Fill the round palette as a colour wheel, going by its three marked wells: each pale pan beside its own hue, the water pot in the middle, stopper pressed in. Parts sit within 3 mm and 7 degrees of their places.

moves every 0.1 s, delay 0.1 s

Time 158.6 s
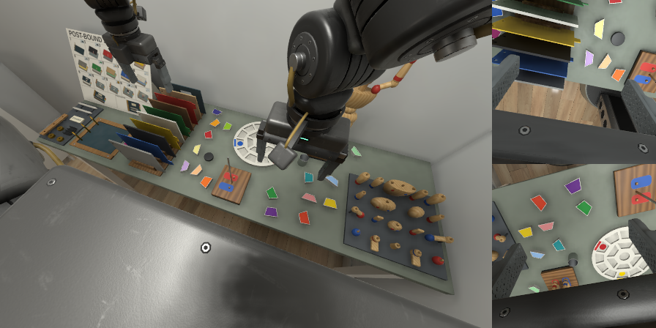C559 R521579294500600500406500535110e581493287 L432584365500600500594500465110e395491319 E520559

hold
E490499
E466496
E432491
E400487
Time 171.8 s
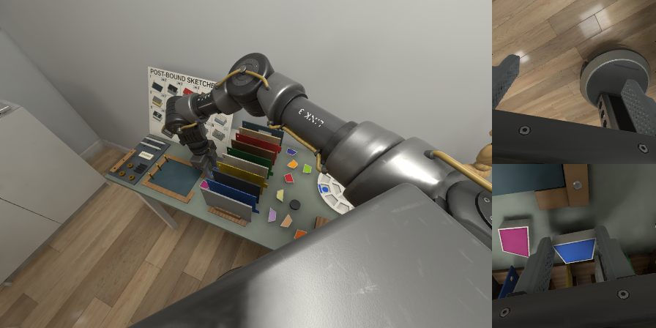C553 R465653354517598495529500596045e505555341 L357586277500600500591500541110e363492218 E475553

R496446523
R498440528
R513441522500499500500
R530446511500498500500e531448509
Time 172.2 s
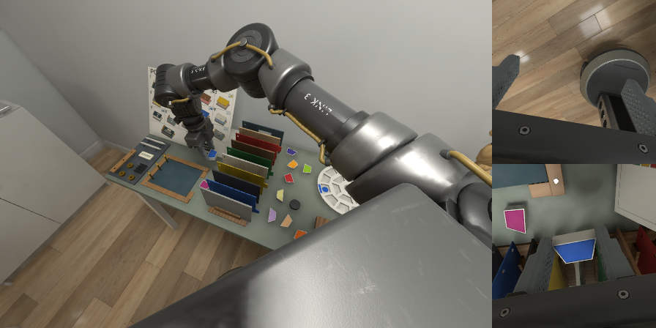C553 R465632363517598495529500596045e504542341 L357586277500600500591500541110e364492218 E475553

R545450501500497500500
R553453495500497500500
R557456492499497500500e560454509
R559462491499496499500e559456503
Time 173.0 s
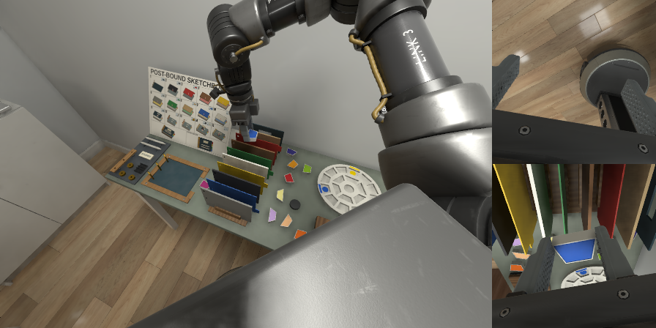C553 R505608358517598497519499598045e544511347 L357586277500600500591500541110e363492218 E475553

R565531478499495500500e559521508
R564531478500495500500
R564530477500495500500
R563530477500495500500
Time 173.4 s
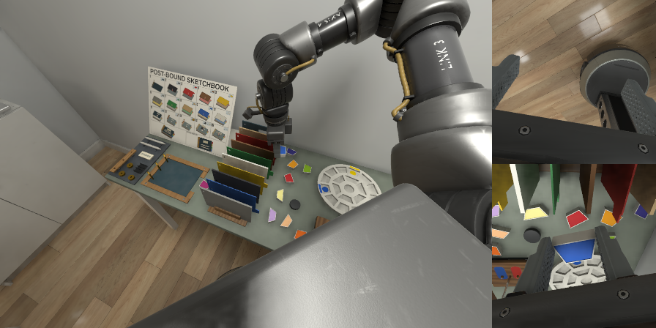C553 R529619350517598498513500599045e566518350 L357586277500600500591500541110e363492218 E475553

R564530478500495499500
R563530479500495499500
R563530479500495500500
R561532479500495500500e562537479
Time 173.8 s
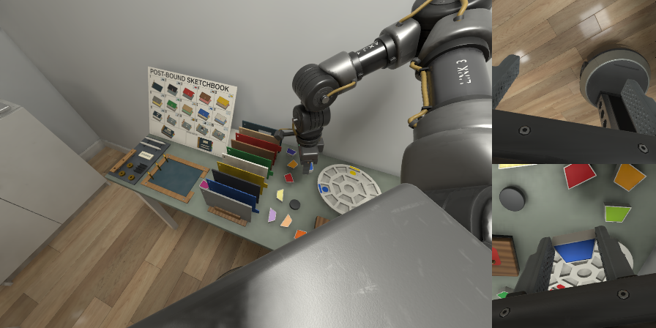C553 R553631341518598499506500600045e588527348 L357586277500600500591500541110e363492218 E475553

R553537483e553539479
R541540489500498499500e540540482
R525536495e524535488
R513529498e515528492 Le500501500
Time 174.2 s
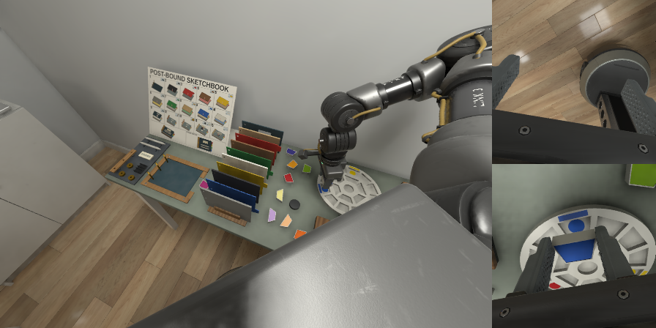C553 R572645336518598499502500600045e608542340 L356585277500600500591500541110e363492218 E475553

R505516500
hold
hold
hold
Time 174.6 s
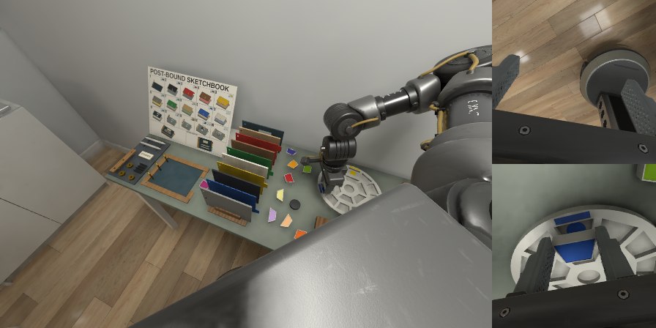C553 R574651335518598500502500600045e612549338 L356585277500600500591500541110e363492218 E475553

hold
R498503501500498500500
R498505502499497500500
R498507501
R499506501
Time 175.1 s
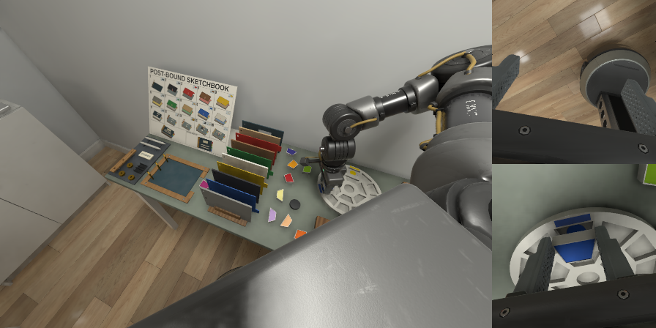C553 R574652335518598500500500600045e611550339 L357585277500600500591500541110e363492218 E475553

R500508500
R500509500e502509499 Le499500500
R500507500e502509499
Re501505499
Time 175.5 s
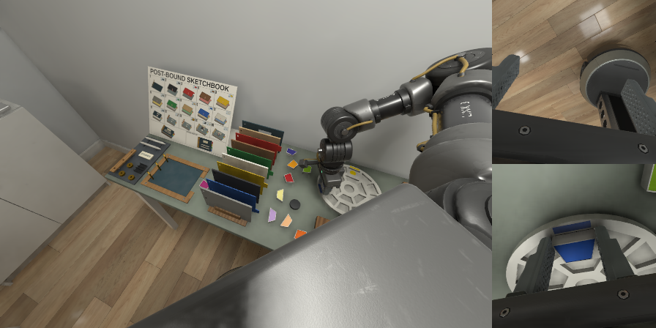C553 R574655336518598499499501600045e611552339 L357585277500600500591500541110e363493218 E475553

R500501500
hold
hold
R500500500500500501510
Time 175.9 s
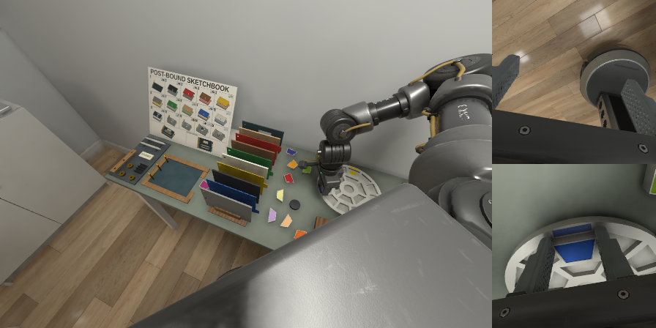C553 R574656336518598499499501600045e611553339 L357586277500600500591500541110e363493218 E475553

R500500500500500501508
hold
hold
R499494499
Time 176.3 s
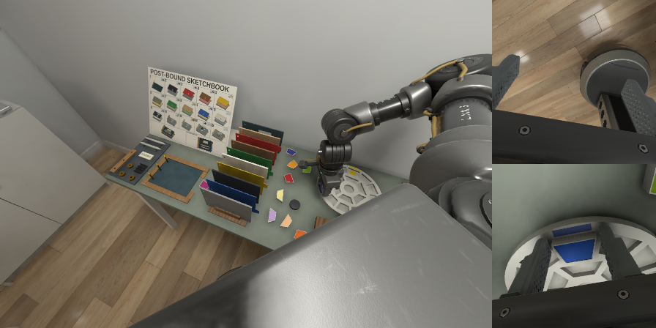C553 R574656336517599499499501600053e611553338 L356586277500600500591500541110e363493218 E475553

R498484499501500500500
R489473495501500500488
R475467489500501499500
R458465488500503499500e457477527
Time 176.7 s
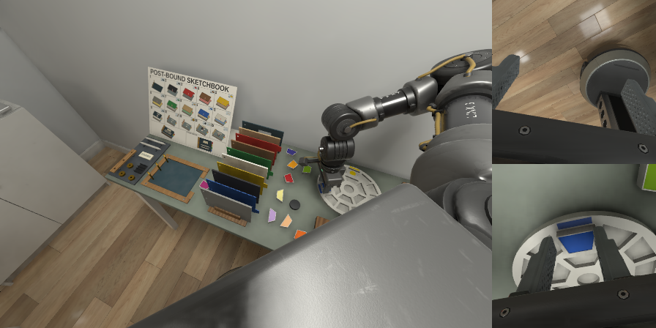C553 R571649334517599500499500600041e611551338 L356586277500600500591500541110e363493218 E475553

R446466493500507499500e440470532
R439467500500510500500e430461528
R436468503499512500500e429459521
R437469505500512500500
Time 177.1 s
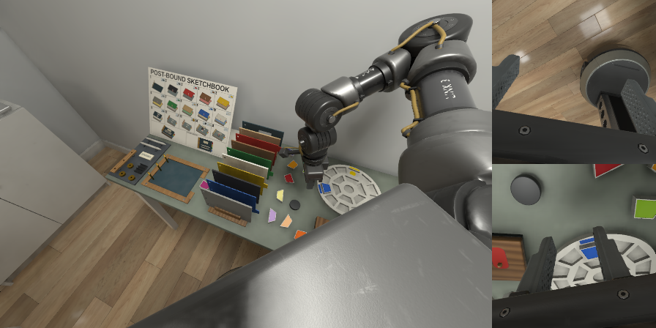C553 R551637332517598499509500600041e592540349 L357586277500600500591500541110e363493218 E475553

R437468505500512500500
R438469505500512500500
R437469505499512500500
R437470505499512501500e449473495
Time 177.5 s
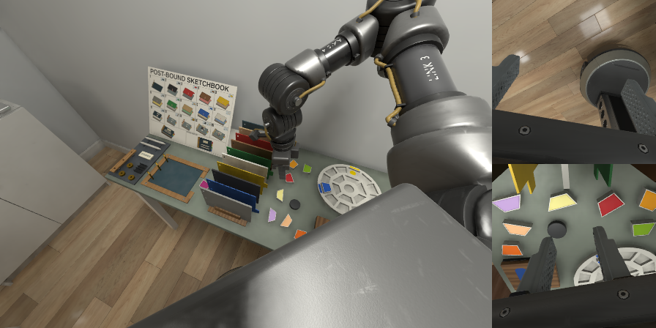C553 R527624335518598496524500597041e568527353 L357585277500600500591500541110e363493218 E475553

R437469506500512501500e448466489
R437469506501512501500e448469486
R437469505500512500500e451477486
R436478505500512500500
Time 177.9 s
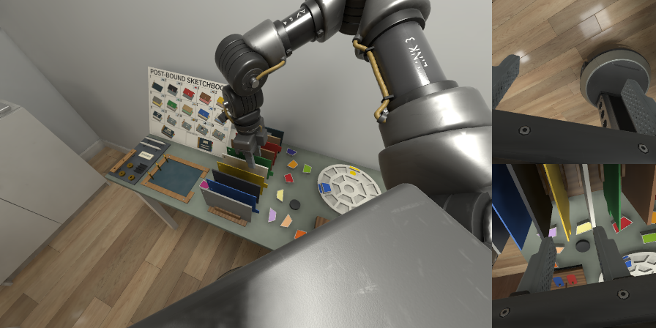C553 R503612337516598493539500592041e548516350 L357586277500600500591500541110e363493218 E475553

R435494505500512500500
R436514503500512500500
R438529502500511501500
R443540502500510501500
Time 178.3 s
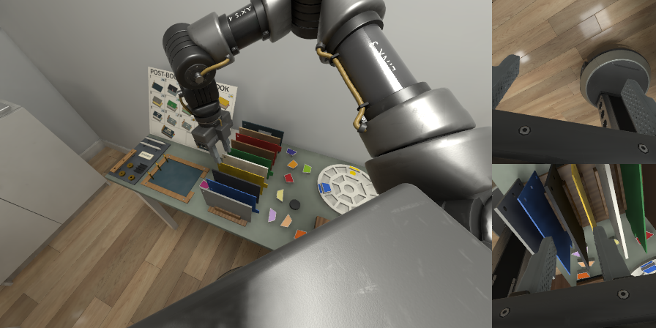C553 R479611338516598490554500584041e527516345 L357586277500600500591500541110e363493218 E475553

R448546502501509501500
R460553501501507501500
R477560501501504501500
R492562501
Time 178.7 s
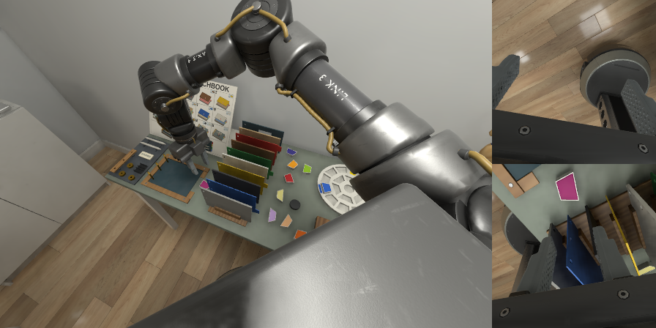C553 R460629339514598489563500578041e508531341 L357586277500600500591500541110e363493218 E475553

R500558501
R502546501
R501532500
R500519500
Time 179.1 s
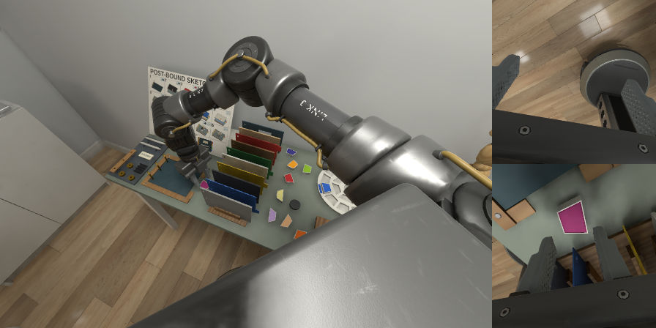C553 R459649339513598488563500578041e503547340 L357586277500600500591500541110e363493218 E475553

hold
R501502500
hold
hold
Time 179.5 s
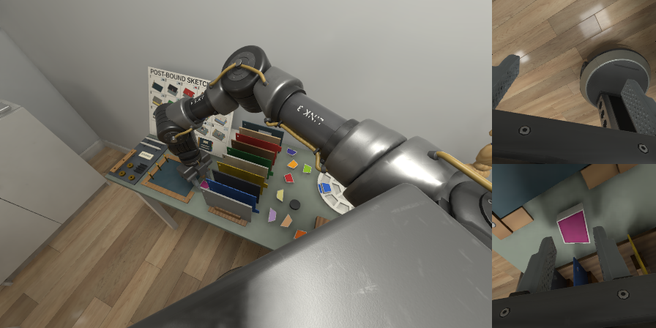C553 R459653339513598489563500578041e502551340 L357586277500600500591500541110e363493218 E475553

R500507501
R500514501500501499500
R501515501
R501510501500500500485
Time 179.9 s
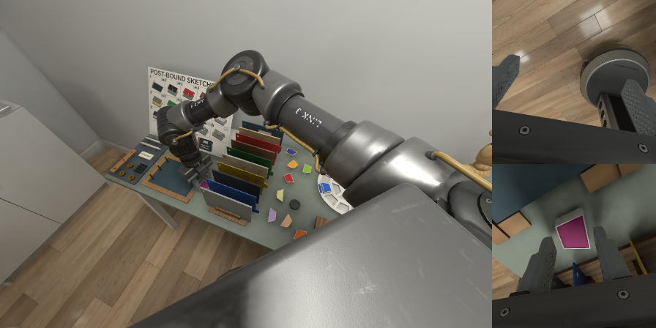C553 R459656339514598489564500577041e502553340 L357586277500600500591500541110e363493218 E475553

hold
hold
R500500499
R500499500
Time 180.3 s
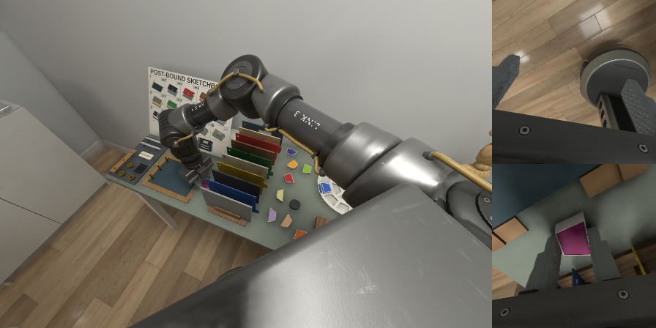C553 R459657339514598489563500577029e501555339 L357586277500600500591500541110e363493218 E475553

R500492500
R500483500500500500496
R500470500
R500460500
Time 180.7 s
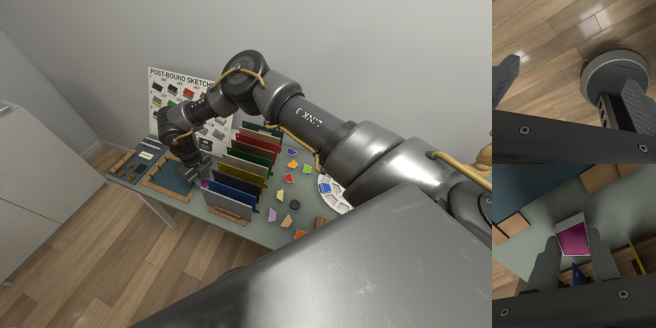C553 R459654339513598489563500577029e502553340 L357586277500600500591500541110e363493218 E475553

R500450500
R500444499
R500439500
R502437500500501499500
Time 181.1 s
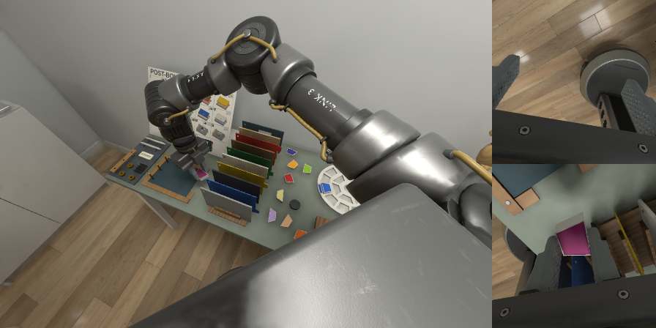C553 R459634339513599489563500577029e505540341 L357586277500600500591500541110e363493218 E475553

R507436500500506499500e515449495
R516440499499514500500e525451499
R531457499499528500500e544465511
R544475499499540500500e559480520
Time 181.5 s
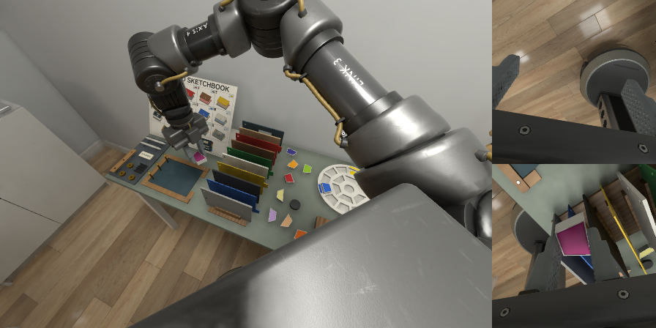C553 R463611339512599488572500569029e511522340 L357586277500600500591500541110e363493218 E475553

R552489500499547500500e570494525
R554493501500548500500
R554495500500549500500
R554494500500549499500
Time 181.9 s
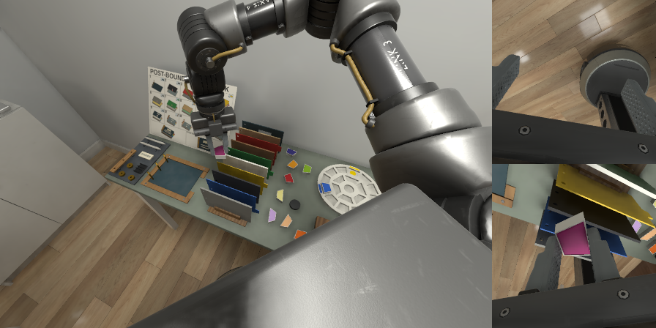C553 R482606339503599483599500517029e535517348 L356586277500600500591500541110e363493218 E475553

R554494500499550499500
R553494501499549500500e574507500
R549495501499545500500e567504494
R543495501500540500500
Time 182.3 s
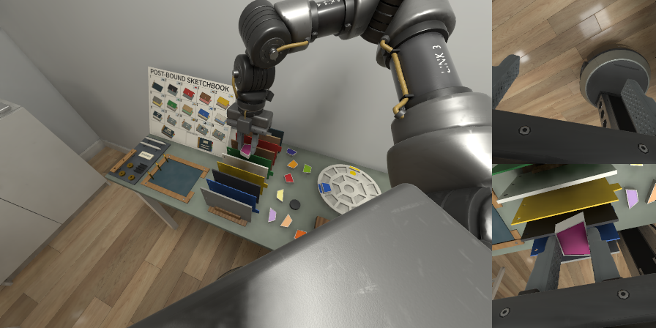C553 R502604339492598485589500454029e564521351 L357586277500600500591500541110e363493218 E475553

R534496500500532499500
R524497500500523499500
R512498500500512499500
hold
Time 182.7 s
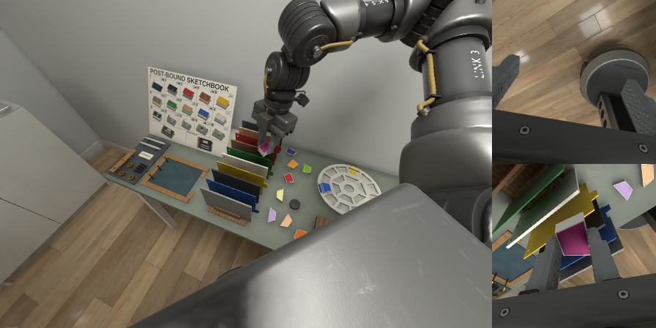C553 R514602339487598489565500424029e582522348 L356585277500600500591500541110e363493218 E475553

R500500501
hold
hold
B500500497
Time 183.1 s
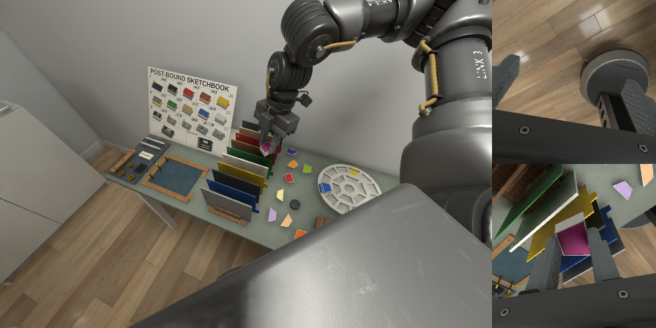C553 R515602339487599489563500423029e584522348 L357586277500600500591500541110e363493218 E475553

B500500489
B500500476
R502500500 L501500501 B500500462
B500500451
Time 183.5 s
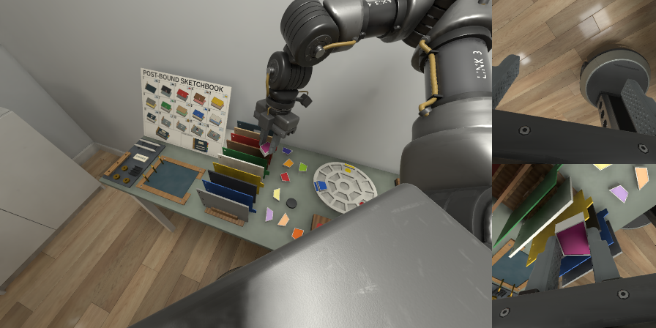C553 R515602340487599489563500423029e582522349 L357586277500600500591500541110e364493216 E475553

L502499502 B500500441
B500500432
B500500426
B500500421
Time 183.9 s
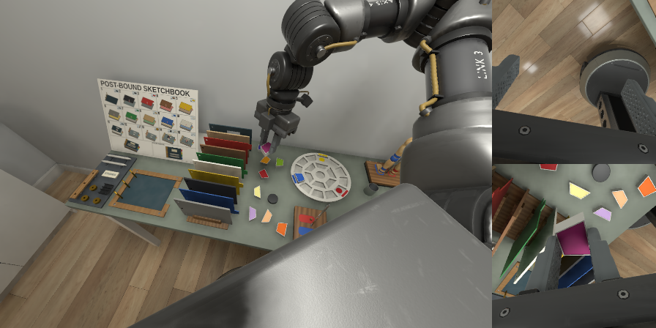C553 R515602339487599489563500423029e581522349 L357586277500600500591500541110e363493214 E475553

R501500500 B500500419
L501499501 B500500419
B500500421
L500500500 B500500425
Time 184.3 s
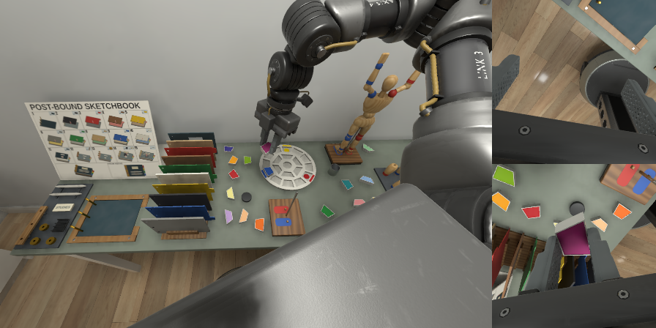C553 R515602339487599489563500423029e581522350 L357585277500600500591500541110e363493214 E475553

B500500432
B500500442
R499499499 B500500451
L500500498 B500500463
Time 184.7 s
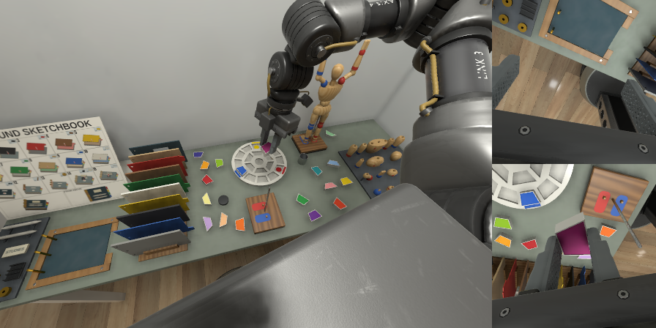C553 R515602339487599489563500423029e582522349 L357585277500600500591500541110e363493216 E475553

L499500498 B500500475
L499500498 B500500488
R498500499 L499500498
hold
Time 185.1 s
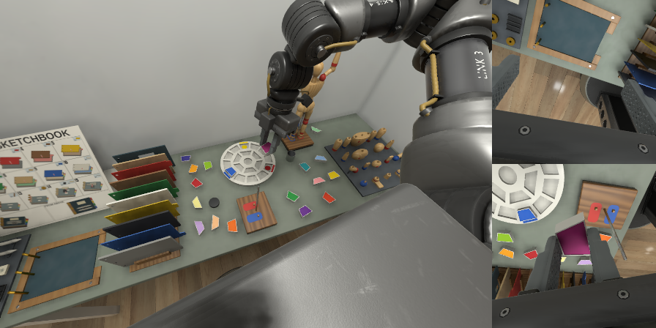C553 R515602339487599489563500423029e584522347 L357585277500600500591500541110e363493218 E475553

L499500499
hold
hold
R501509503
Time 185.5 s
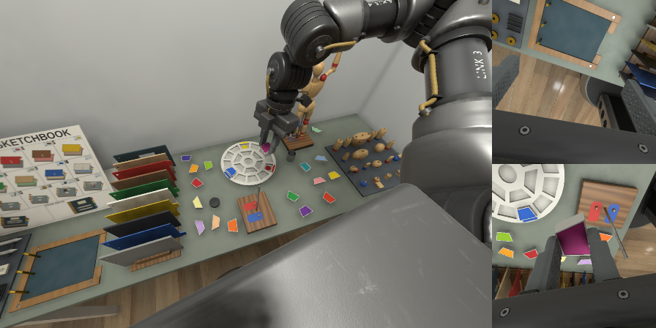C553 R515602339487599489563500423029e584522348 L357585277500600500591500541110e363493218 E475553

R501519505
R501533509
R501542513
R501550515
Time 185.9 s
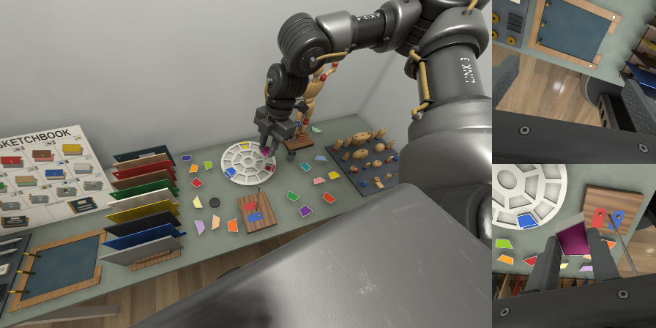C553 R515611342487599489563500423029e583526349 L357585277500600500591500541110e363493218 E475553

R502555516e495533508
R502557516e494533507
R502557515
R501553514
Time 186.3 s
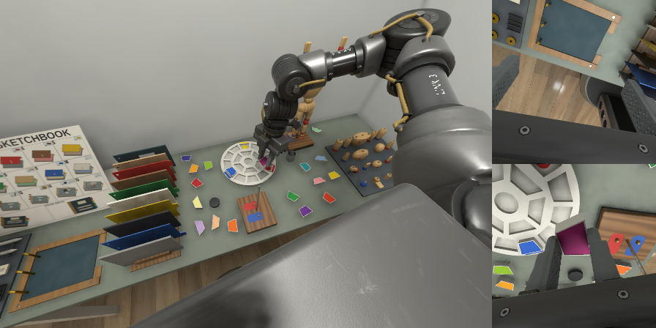C553 R515632348487599489564499423029e581539352 L356585277500600500591500541110e363493218 E475553

R502547512
R501537509
R501526504
R500514502
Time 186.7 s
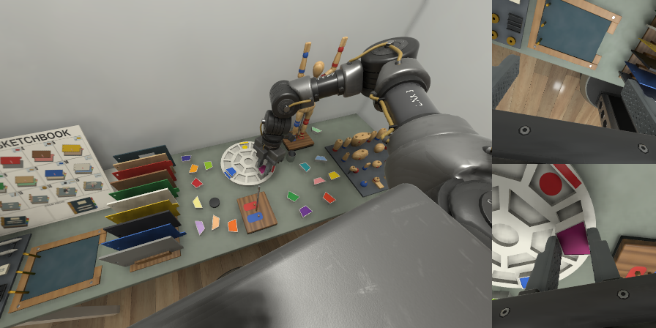C553 R516649352487599489564499423029e579551354 L356586277500600500591500541110e363493218 E475553

R500505500
hold
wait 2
R500503499
R500508499
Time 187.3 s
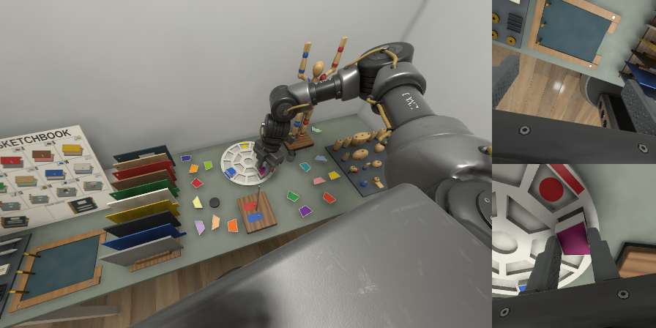C553 R516651352487599489563500423029e578553354 L356586277500600500591500541110e363493218 E475553

R500512499
R500512500
R500507500
R500503500
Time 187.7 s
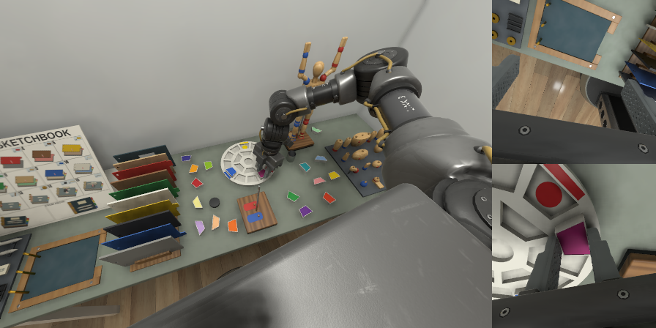C553 R516655352487599489563500423029e578556354 L356586277500600500591500541110e363493218 E475553

hold
hold
R500500500500500500510
R500500500500500500508
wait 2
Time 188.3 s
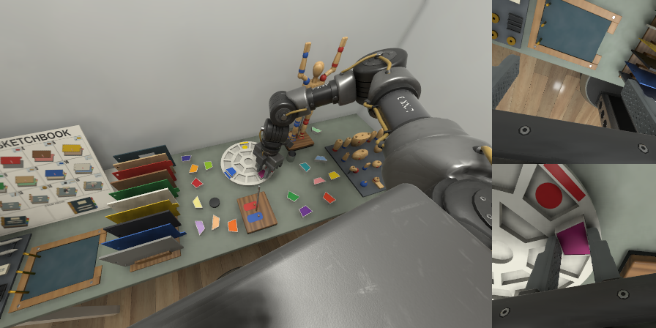C553 R516656352487599489563500423035e578556354 L356586277500600500591500541110e363493218 E475553

R500498499500499500500
R498491498500498500500e498492501
R495484495500495500504e495487502
R484482486502487499500e480485506
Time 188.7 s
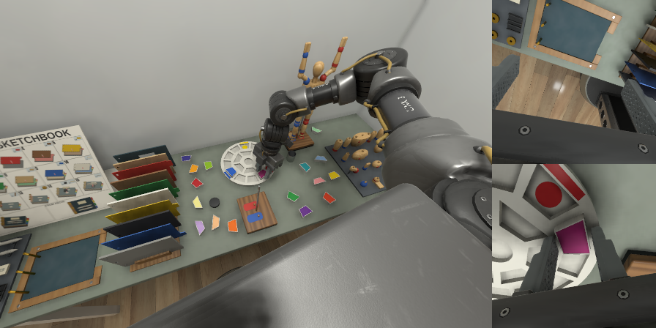C553 R516655351487599489564500423037e577555354 L356585277500600500591500541110e363493218 E475553

R473485477503477497500
R463490469504469496500
R458494465505465496500
R457496464506463497500
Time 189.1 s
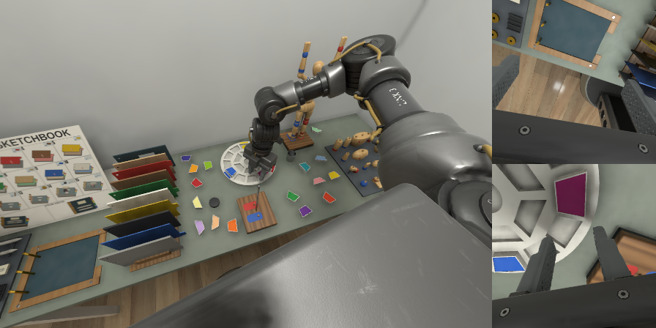C553 R507649344493599490582500442041e565550356 L356585277500600500591500541110e363493218 E475553

R458496463506463498500e431492496
R460496460505464499500e434493492
R465498455505466499500e436495488
R476502448504473500500e443501485
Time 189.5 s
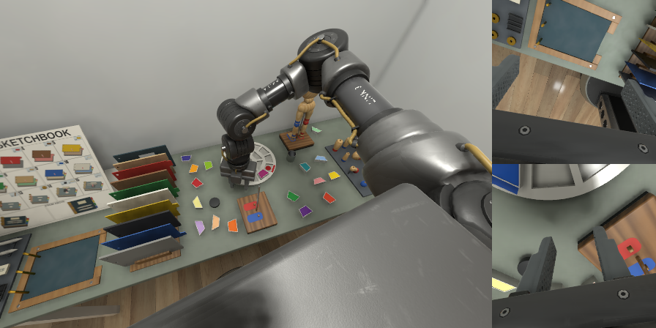C553 R491647330500600495599500487041e539548355 L356586277500600500591500541110e363493218 E475553

R488504444503481500500e450505484
R501507444502490501500
R509509451
R511511464500499500500
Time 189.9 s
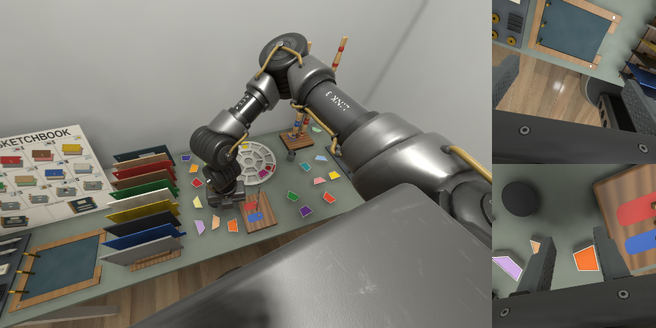C553 R485648310500600500599500515041e520550350 L357585277500600500591500541110e364493218 E475553

R508511476
R504508489
R502504496
hold
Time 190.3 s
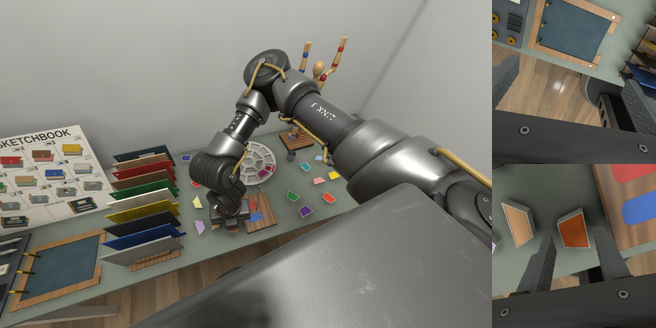C553 R488652299500600500599500516041e513555346 L357585277500600500591500541110e363493218 E475553

hold
R500508501
R499515502
R500516501
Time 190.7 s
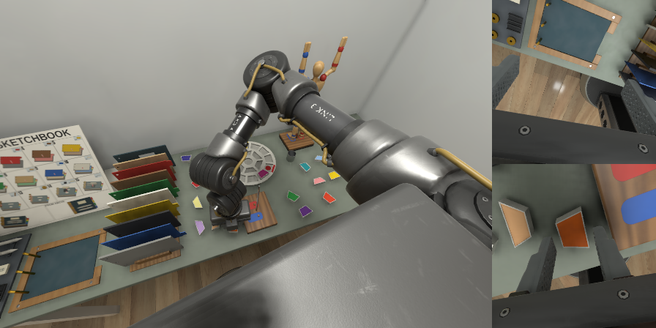C553 R488653299500600500599500516041e513556347 L356585277500600500591500541110e363493218 E475553

R500510501500500500485
hold
hold
hold
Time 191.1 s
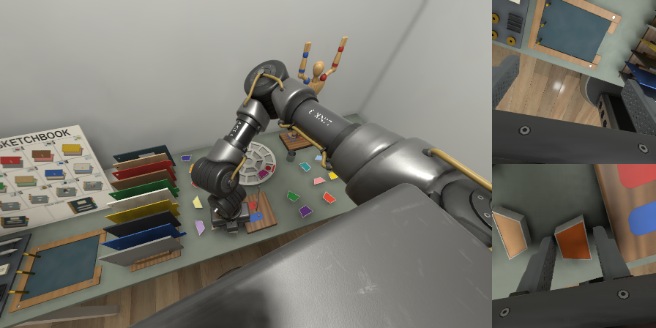C553 R488658300501600500599499516039e514560346 L356585277500600500591500541110e363493218 E475553

R500498500
R500490502
R499480507500499500495
R497478524500496500500
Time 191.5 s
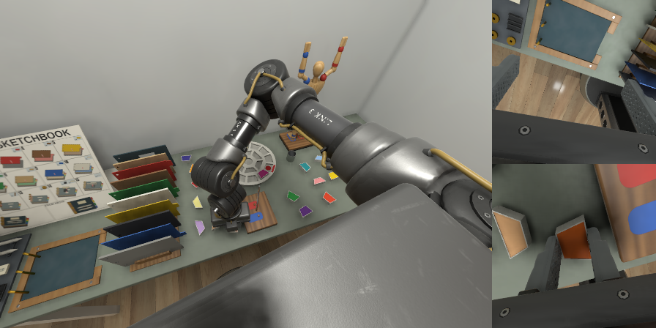C553 R488657300501600500599499516029e514559346 L357585277500600500591500541110e363493218 E475553

R494483543500493500500e530476514 Le500500500
R496490560499491500500e541479517
R501494567499490501500
R511497569500489501500
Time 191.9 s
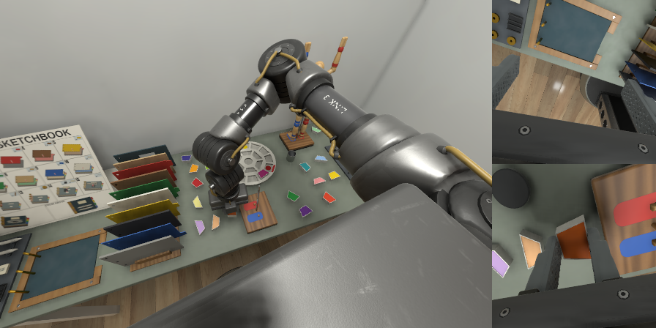C553 R486650311501600500598499522029e523550351 L357585277500600500591500541110e363493218 E475553

R520498567501488501500
R529498564501488500500
R534499563501488500500
R537499562500488500500e543489504
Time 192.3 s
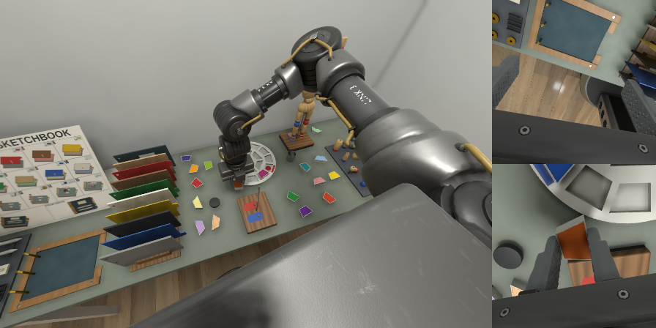C553 R493649339500600500593500538029e542547356 L357586277500600500591500541110e363493218 E475553

R537499561500488500500
R537498562500488500500
R536499560501488500500
R533500555501489500500e521507499
